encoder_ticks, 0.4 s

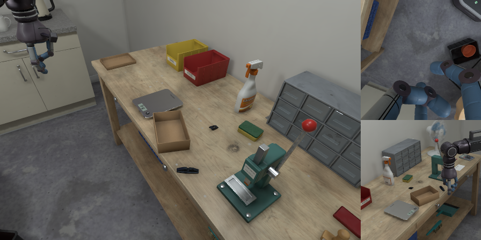R joints 34 113 141 0 -90 -124, 622 -392 313, 0 0 -100, 0 100 0, 34, tips 0 28 103, 20 12 147, -20 12 147. Torso joints 879. Camera -171 -391 673, 61 -44 -67, -56 -83 4
2439,113,141,2048,1024,635,34,0,28,103,20,12,147,-20,12,147,879

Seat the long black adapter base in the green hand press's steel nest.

2465,104,131,1993,1026,847,32,0,26,102,20,12,147,-20,12,147,879
